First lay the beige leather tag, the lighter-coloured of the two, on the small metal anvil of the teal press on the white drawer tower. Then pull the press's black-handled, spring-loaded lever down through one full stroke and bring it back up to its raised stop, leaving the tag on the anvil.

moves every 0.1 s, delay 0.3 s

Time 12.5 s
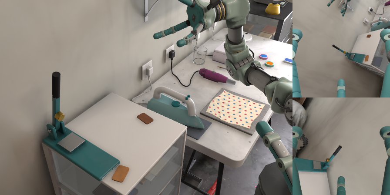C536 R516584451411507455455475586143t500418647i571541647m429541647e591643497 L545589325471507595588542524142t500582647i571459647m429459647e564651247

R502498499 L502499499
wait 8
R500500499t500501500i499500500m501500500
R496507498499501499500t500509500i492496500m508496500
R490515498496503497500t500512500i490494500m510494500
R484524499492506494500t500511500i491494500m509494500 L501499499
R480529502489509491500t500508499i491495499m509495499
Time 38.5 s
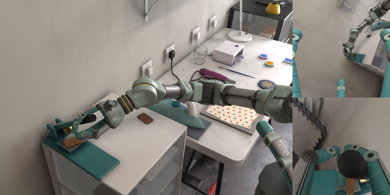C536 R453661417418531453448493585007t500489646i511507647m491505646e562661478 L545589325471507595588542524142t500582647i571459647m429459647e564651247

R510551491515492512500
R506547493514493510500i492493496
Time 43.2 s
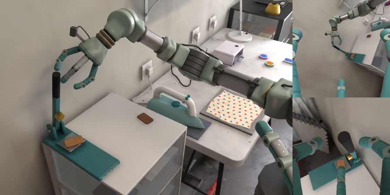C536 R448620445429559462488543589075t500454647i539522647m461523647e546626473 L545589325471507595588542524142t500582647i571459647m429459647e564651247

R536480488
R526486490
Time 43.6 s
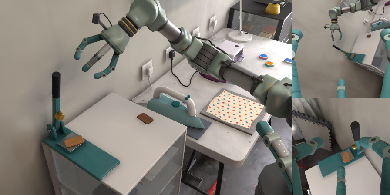C536 R462612443429559462488543589075t500454647i539522647m461523647e554625480 L545589325471507595588542524142t500582647i571459647m429459647e563651247

hold
hold
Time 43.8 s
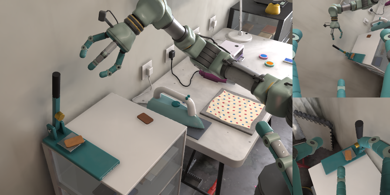C536 R464611442429559462488543589075t500454647i539522647m461523647e555625481 L545589325471507595588542524142t500582647i571459647m429459647e563651247

R501498499
hold
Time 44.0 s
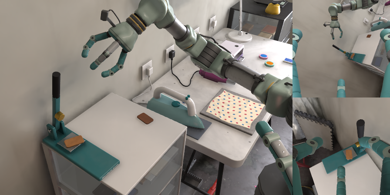C536 R465611442429559462488543589075t500454647i539522647m461523647e555625481 L545589325471507595588542524142t500582647i571459647m429459647e563651247

hold
hold
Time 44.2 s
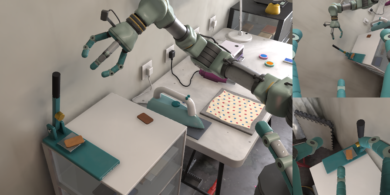C536 R465611442429559462488543589075t500454647i539522647m461523647e555625481 L545589325471507595588542524142t500582647i571459647m429459647e563651247

hold
hold
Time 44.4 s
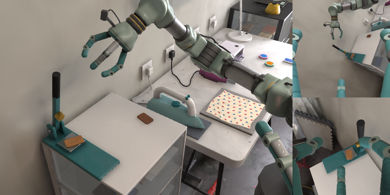C536 R465611442429559462488543589075t500454647i539522647m461523647e555625481 L545589325471507595588542524142t500582647i571459647m429459647e563651247

hold
hold
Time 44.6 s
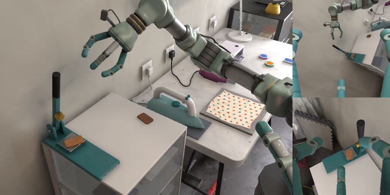C536 R465611442429559462488543589075t500454647i539522647m461523647e555625481 L545589325471507595588542524142t500582647i571459647m429459647e563651247

done
